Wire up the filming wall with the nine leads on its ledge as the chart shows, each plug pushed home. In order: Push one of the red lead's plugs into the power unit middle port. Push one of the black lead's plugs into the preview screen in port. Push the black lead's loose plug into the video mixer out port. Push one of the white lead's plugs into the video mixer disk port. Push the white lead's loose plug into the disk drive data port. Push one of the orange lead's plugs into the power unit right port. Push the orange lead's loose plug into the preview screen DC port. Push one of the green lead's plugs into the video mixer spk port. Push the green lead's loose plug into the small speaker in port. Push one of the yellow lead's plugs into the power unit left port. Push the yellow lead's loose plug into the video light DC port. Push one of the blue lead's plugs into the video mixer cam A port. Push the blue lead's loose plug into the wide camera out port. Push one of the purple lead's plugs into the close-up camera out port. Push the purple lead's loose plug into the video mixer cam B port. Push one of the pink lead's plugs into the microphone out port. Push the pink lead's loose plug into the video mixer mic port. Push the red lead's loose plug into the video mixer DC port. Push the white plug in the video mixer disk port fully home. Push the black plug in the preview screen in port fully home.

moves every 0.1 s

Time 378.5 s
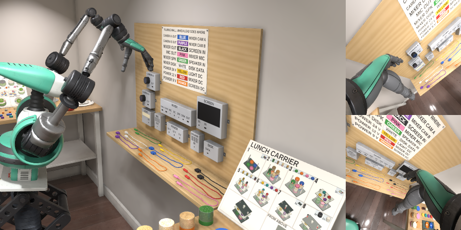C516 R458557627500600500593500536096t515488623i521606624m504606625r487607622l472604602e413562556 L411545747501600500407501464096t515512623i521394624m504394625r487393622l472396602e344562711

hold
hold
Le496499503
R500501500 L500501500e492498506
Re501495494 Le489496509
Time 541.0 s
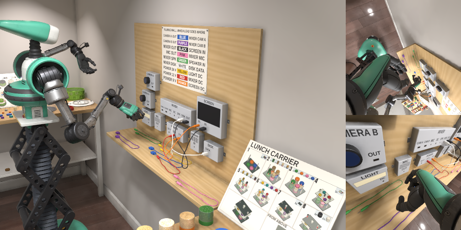C516 R443648741520587545593497464025t516519607i516575607m506544574r490540566l479539559e380639654 L370581814579520442505404473020t515471624i521436625m504435625r488435622l472433609e256578818

R477518547501495501500e494505529
R477517547501496500500e494503529
R477517547502496500500e501499527
R477517547502495500500e512493523
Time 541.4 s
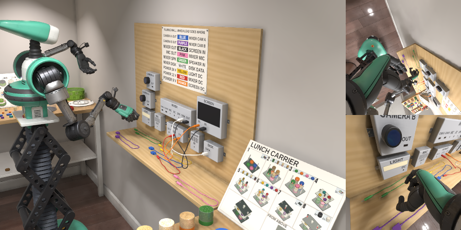C516 R433655758517587547595498470025t516519607i516575607m506544574r490540566l479539559e379640666 L370582814579520442505404473020t515471624i521436625m504435625r488435622l472433609e256578818

R477517546501495501500e514491525
R479517546501496501500e504493530
R481519546501496501500e496495533
R486520544501495500500
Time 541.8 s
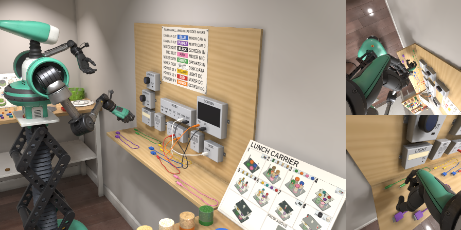C516 R422663780513586549597499476025t516519607i516575607m506544574r490540566l479539559e381637679 L370581814579520442505404473020t515471624i521436625m504435625r488435622l472433609e256578818

R498522537501495500500
R510524529501496501500
R519524521501497501500e508488518
R523521515501497500500e516484514
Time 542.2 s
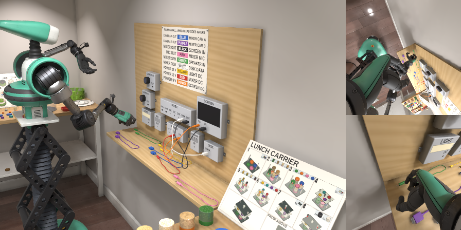C516 R424673794509586551598500482025t516519607i516575607m506544574r490540566l479539559e381633690 L370581814579520442505404473020t515471624i521436625m504435625r488435622l472433609e256578818

R524519512501497500500e518483512
R522516509e515484511
R513510505
hold
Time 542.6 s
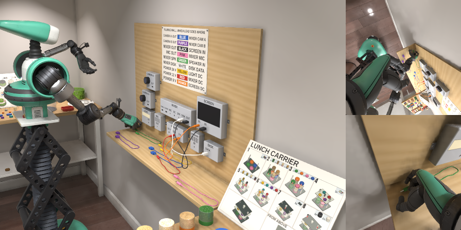C516 R432680799508585551599500485025t516519607i516575607m506544574r490540566l479539559e386627695 L370582814579520442505404473020t515471624i521436625m504435625r488435622l472433609e256578818

hold
hold
hold
R501500499500499500500
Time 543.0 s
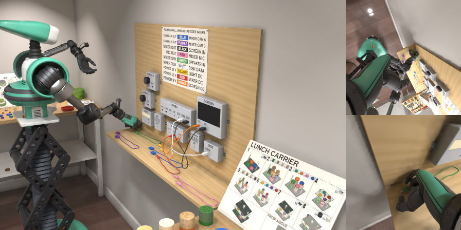C516 R432680799508585552599500485025t516519607i516575607m506544574r490540566l479539559e386627695 L370581814579520442505404473020t515471624i521436625m504435625r488435622l472433609e256578818

R502504499
R504510499500500501500e505495501
R503513499500500501500e507493502
R503511498e505494502
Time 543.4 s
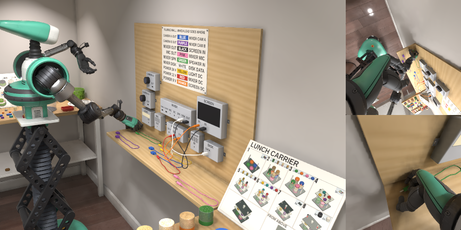C516 R433684798507585552599500486025t516519607i516575607m506544574r490540566l479539559e388625695 L370581814579520442505404473020t515471624i521436625m504435625r488435622l472433609e256578818

R501508499e502497501
R500506499m500500501
Rm500500502l500499501
hold
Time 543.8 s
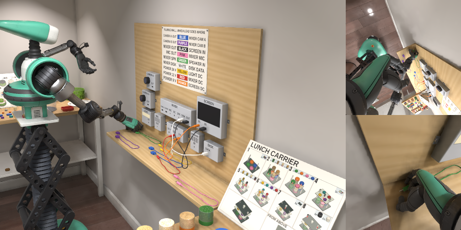C516 R433684798508585552599500486025t516519607i516575607m506544573r490540566l479539560e389624695 L370581813579520442505404473020t515471624i521436625m504435625r488435622l472433609e256578818

Rm500500503
hold
R500503499
R500501500
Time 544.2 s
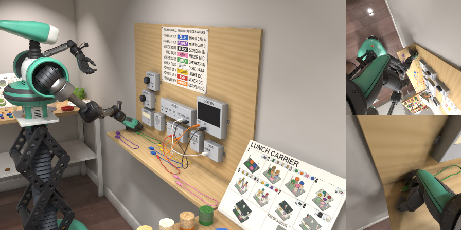C516 R433684798508586551599500486025t516519607i516575607m506543574r490540566l479539560e389624695 L370581813579520442505404473020t515471624i521436625m504435625r488435622l472433609e256578818

R502500501l500500499
R503500502e503496502
R503500501e504496502
hold
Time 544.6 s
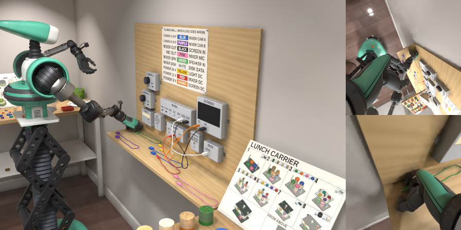C516 R434684798508585552599500485025t516519607i516574607m506543575r490540566l478539559e390624696 L370581813579520442505404473020t515471624i521436625m504435625r488435622l472433609e256578818

hold
hold
R502504501500499501500
R503506502i500501500e502496504
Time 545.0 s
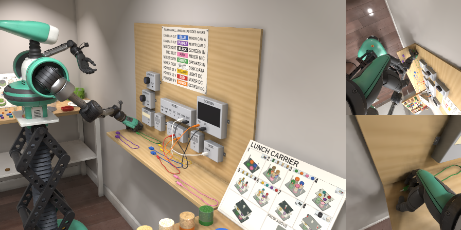C516 R434684799508585552599500485024t516519607i516574607m506543575r490540566l478539559e390623696 L370581813579520442505404473020t515471624i521436625m504435625r488435622l472433609e256578818

Rm500501500
R503506501
Rl501501500
R503506501m500500501
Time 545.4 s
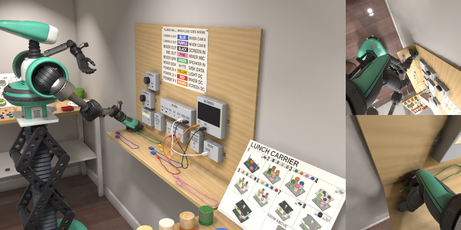C516 R434684799509585552599499485025t516519607i516574607m506544574r490540566l479539559e390623696 L370581813579520442505404473020t515471624i521436625m504435625r488435622l472433609e256578818

hold
Rl500500501
Rm500500502
R502505500i500501500
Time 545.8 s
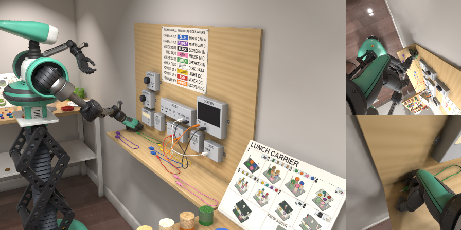C516 R434684799509585552599499485025t516519607i516574607m506544573r490540566l479539560e390623696 L369581813579520442505404473020t515471624i521436625m504435625r488435622l472433609e256578818

R498504498
R493502494
R489502490
R486501489
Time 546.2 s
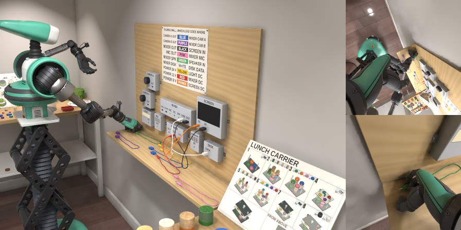C516 R432685797507586551599500486025t516519607i516575607m506544575r490540566l479539560e391625693 L370582814579520442505404473020t515471624i521436625m504435625r488435622l472433609e256578819

R485500489i500499500
R486498490
R492493493500499501500
R497490497499496501500m500500499
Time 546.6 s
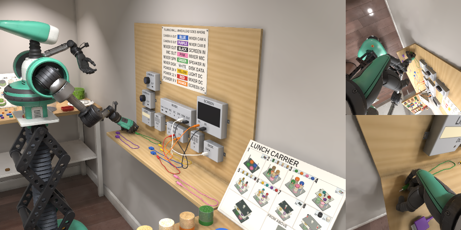C516 R426683792506585552599501487025t516519607i516574607m506544575r490540566l479539560e391628687 L370581814579520442505404473020t515471624i521436625m504435625r488435622l472433609e256578818

R501492499498493500500
R502496499497490500500
R502499498497489501500
R502500498497489501500e511493493
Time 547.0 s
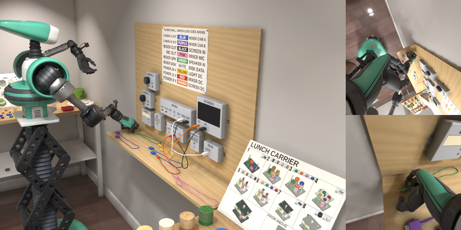C516 R426681792499587549600501499025t516519607i516574607m506544574r490540566l479539560e394626684 L370581814579520442505404473020t515471624i521436625m504435625r488435622l472433609e256578818

R503500498497489500500
R503499499497489500500
R502499498496489500500
R502498499497489500500
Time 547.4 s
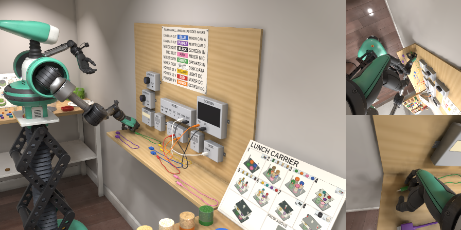C516 R427682791493589545599502513025t516519607i516574607m506544574r490540566l479539560e398624682 L370581814579520442505404473020t515471624i521436625m504435625r488435622l472433609e256578818

R503499498497489500500
R502500498497489499500
R502499499497489499500
R503499499497489499500
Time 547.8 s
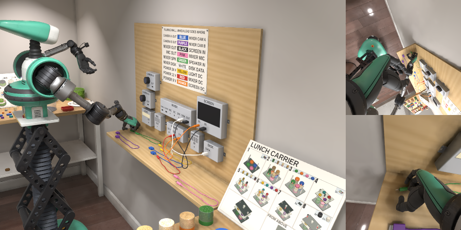C516 R428681790486592538595502531025t516519607i516574607m506544574r490540566l479539560e401621680 L370581814579520442505404473020t515471624i521436625m504435625r488435622l472433609e256578818

R503499498497489499500
R502499498497489499500
R502499498497489499500
R502500498497489499500
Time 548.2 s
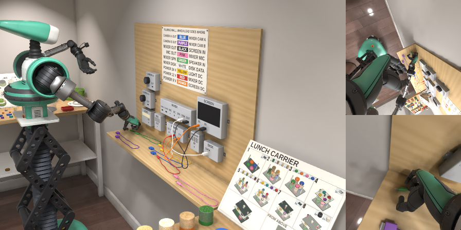C516 R429681789482593531589502546025t516519607i516574607m506544574r490540566l479539560e404619679 L370581814579520442505404473020t515471624i521436625m504435625r488435622l472433609e256578818

R503499499497489499500
R502499499497490499500
R502499499498491499500
R502499499498493499500
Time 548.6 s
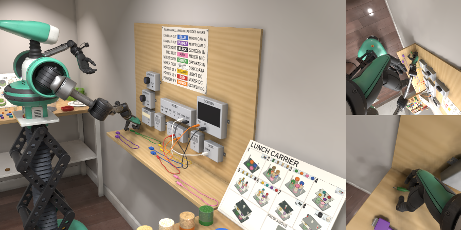C516 R430681789480595525581502559025t516519607i516574607m506544574r490540566l479539560e406616679 L370582814579520442505404473020t515471624i521436625m504435625r488435622l472433609e256578818

R501500499499496499500
hold
hold
hold
hold
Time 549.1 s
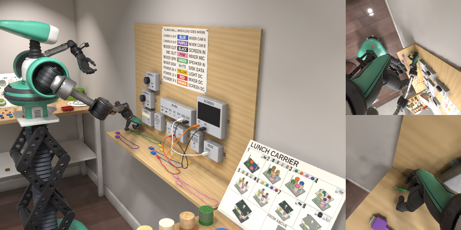C516 R430681788480595523579502562025t516519607i516574607m506544574r490540566l479539560e406616680 L370581814579520442505404473020t515471624i521436625m504435625r488435622l472433609e256578818

R499500500502499502500i500499500
R499501499504499503500t501506499i501493500e502499495
R500502498506499504500t501509500i501492500
R501501499506499504500t501506498i501495498m500500499r500500499l500500499
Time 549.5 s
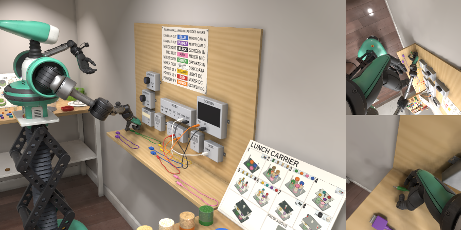C516 R429682788476593527578502563017t517524606i517568608m506544574r490540566l479539560e407616678 L370581814579520442505404473020t515471624i521436625m504435625r488435622l472433609e256578818

R500501499506499504500t500499500i500499500m500499500r500501500
R500502499506499504500t500499500i500497501m500500501r500501500
R500502499506499504500t500501501m500500501r500500501
R501502499506499504500t500503500
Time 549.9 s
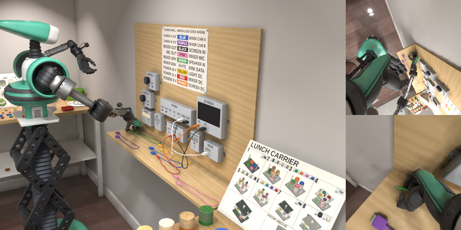C516 R429682788469588535577501564013t517526606i517565608m506543575r490540566l479539559e407617675 L370582814579520442505404473020t515471624i521436625m504435625r488435622l472433609e256578818

R501503499505499503500t500504500
R502505500504499503500t501509497i502491496m500500498r500500498l500500499
R503506502t500501500i500500499m500500499r500500499l500500501
R504507503t500502499i500497499l501500500
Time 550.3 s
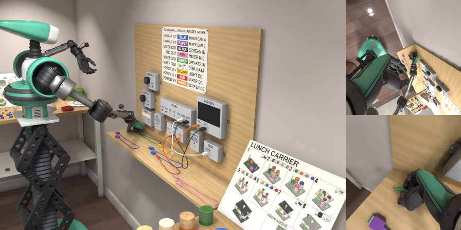C516 R430684789465585539576501565006t517531605i518561606m506543573r490540565l478539559e406617676 L370581814579520442505404473020t515471624i521436625m504435625r488435622l472433609e256578818

Rt500497502i499504502m500500501r500500501l501500501
Rt500499501
R500502499
hold
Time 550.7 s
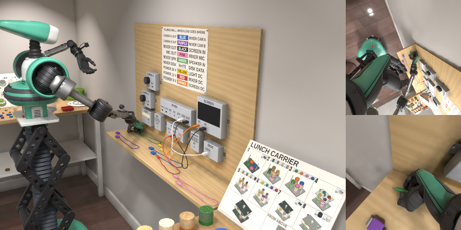C516 R431685789466586539576501565008t517530606i518564608m506543574r490540566l479539559e406617677 L370581814579520442505404473020t515471624i521436625m504435625r488435622l472433609e256578818

Rl499500501
hold
hold
hold
Rl500500501
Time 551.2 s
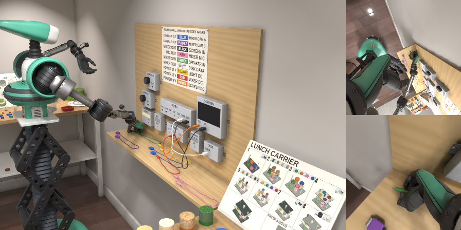C516 R431685789466586539576501565008t517530606i518564608m506543574r490540566l479539559e406617677 L370581814579520442505404473020t515471624i521436625m504435625r488435622l472433609e256578818

R499503499t500505500i500495500
hold
R499504498i500495500
Ri501495500
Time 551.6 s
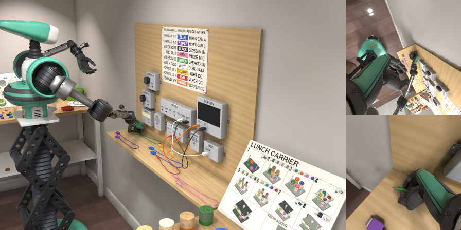C516 R431685789466586539576501565002t517534606i518560608m506543574r490540566l479539559e406617677 L370581814579520442505404473020t515471624i521436625m504435625r488435622l472433609e256578818

Rt500501500i501495500
R500504499t501501498i501496497
Rt502511493i502489492m500500497r500500497l500500498
Rt503519487i504483487
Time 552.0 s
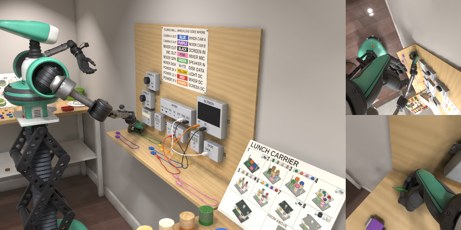C516 R431685789466586539576501565000t518534606i519556607m506543573r490540565l479539558e406617677 L370581814579520442505404473020t515471624i521436625m504435625r488435622l472433609e256578818

R497501497t502522486i504481486m500500497r500500497l500500498
R493495495t502523485i505479485m500500497r500500497l500500498
R489488493m500500497r500500497l500501498
R486480492t501519488i504481487m500500497r500500497l501501498
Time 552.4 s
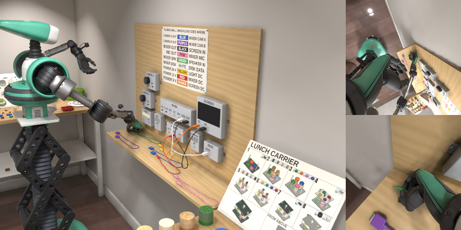C516 R429683787466586539576501565000t519536606i518556608m506543569r490540561l479540555e406618673 L370582814579520442505404473020t515471624i521436625m504435625r488435622l472433609e256578818

R484477491t500515491i503485490m500500497r500500497l500501498
R484477491t501513493i503487492m500500497l500500498
R488482493t501515491i503485490m500500497r500501497l500500498
R494491497t502517489i504483488m500500497l500501498
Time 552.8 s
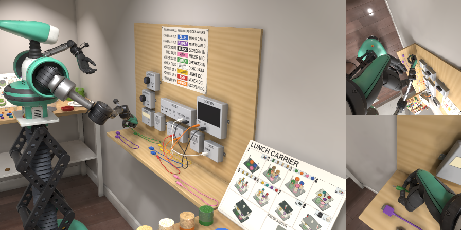C516 R423675784466585539576501565000t518536606i518556608m507543566r491540559l479540553e408617666 L370581814579520442505404473020t515471624i521436625m504435625r488435622l472433609e256578818

Ri504483489m500501498
Rt501512493i503487492m500501498r499501498l500501498
Rt500510494i502489493
R502494495501502500500m500501499r499501499
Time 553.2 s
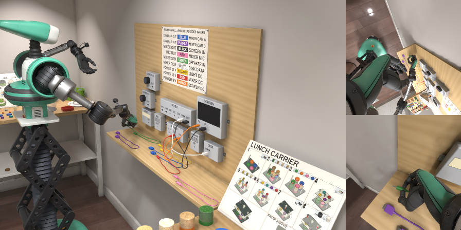C516 R422674784466585539576501565000t518535606i518556608m507544563r490541556l478542550e408617665 L370582814579520442505404473020t515471624i521436625m504435625r488435622l472433609e256578818

R506483485501505500500r500502500e505495483
R510472475500508500500e506491473
R514465469500511500500t500512494i502488493l500500501e505490468
R515462466500512501500t501514492i503486491e504488467
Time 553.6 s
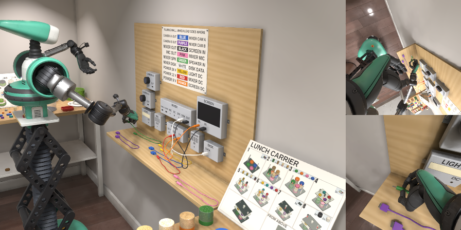C516 R427663775471585543583500556000t518535606i520556608m506545562r490543556l478542550e410615655 L370581814579520442505404473020t515471624i521436625m504435625r488435622l472433609e256578818

R515461466500512501500t501517490i502484489e504487468
R515461466500512500500t502519488i500482487e503485470
R515461466500513500500t503521486i504480485e502484472
R515460466499513501500t504523485i505478483e501482474
